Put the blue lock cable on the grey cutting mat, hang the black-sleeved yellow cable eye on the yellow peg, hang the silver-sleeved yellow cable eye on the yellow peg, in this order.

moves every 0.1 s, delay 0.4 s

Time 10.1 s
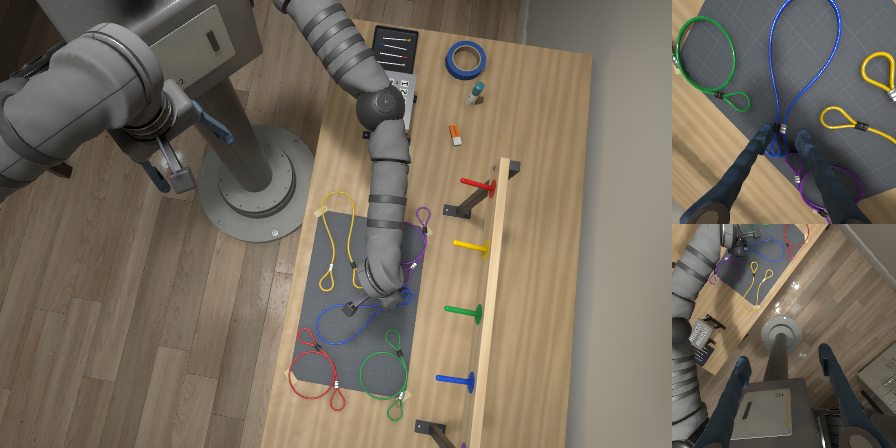C579 R445671305501600503420503441105e371633273 L529790259513598485452520585037e522709351

R509563470505517499493 L488494513501476505500e506503506
R510563471505517500500 L487495514501476505500
R511564473505517500492 L486496515501476505497
R512564474504517500500 L487498515501476505500
R512564475504518500492 L487499515501475505500
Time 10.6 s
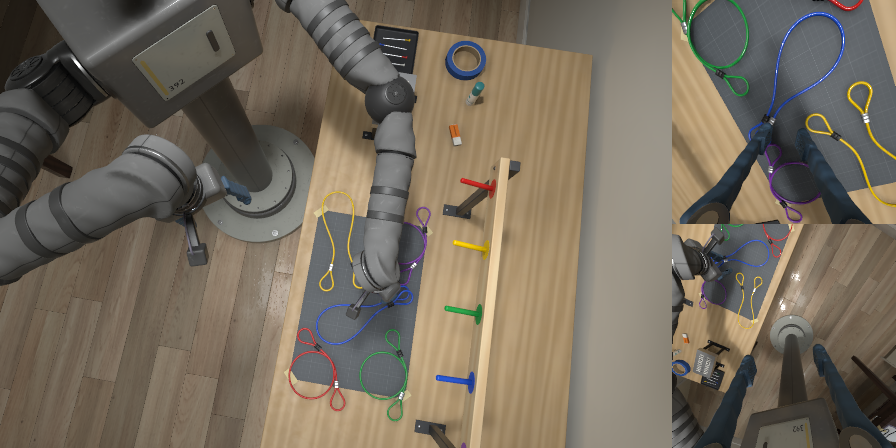C579 R448697291504599510408507462082e368651263 L525786264510599488426516565037e526709354

R512564476505518500500 L488500514501475505500
R513565477505517501492 L489501513501475504500
R515566478505517501500 L490501512502476504500
R516566479505517501492 L490502511502476504500
R516566481505517501500 L490502511502476504500
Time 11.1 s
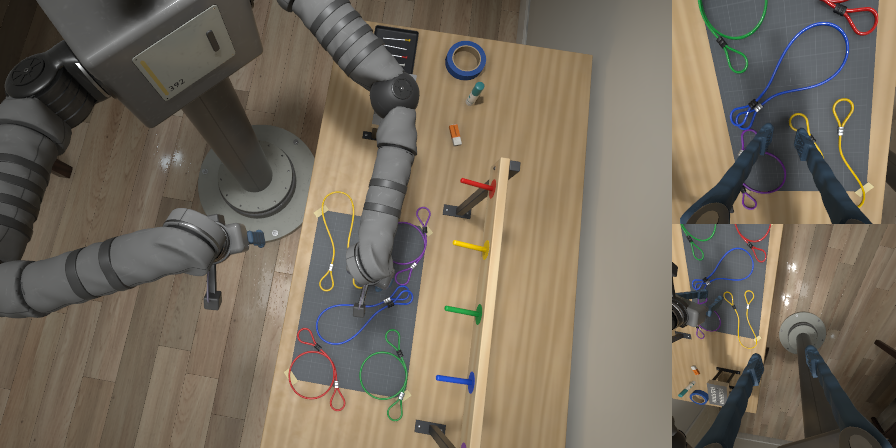C579 R453723281506599516401508487066e367668257 L519785270507599492407509535034e529711357

R516566483505517501492 L490503512502476503497
R517566484505517501500 L489503512502476503500
R518567484505517501492 L489503512502476503500
R519566485505516502500 L489503512502476503500
R518563486505515502497 L490504512502477503500
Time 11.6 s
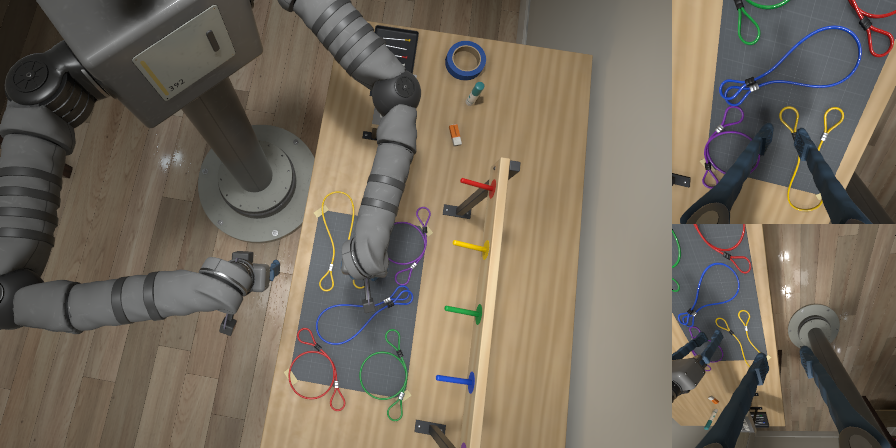C579 R459750272508597522401506512042e370684255 L515786275504600496400504501034e530713359

R515552489504513501500 L492504510502481502500
R511538492503510501500 L494503507502486502500
R507522496 L496501504501492501500
hold
hold
